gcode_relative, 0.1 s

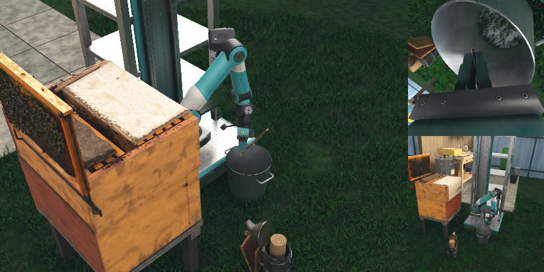R 404 87 233, 30 -40 -87, -53 69 -50, 6. Camera 1630 -1229 1790, -58 51 -63, 68 73 -3

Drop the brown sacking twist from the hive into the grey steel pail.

G91 G1 X0.0 Y0.0 Z0.0 A0.0 B0.0 C0.0 S0.0
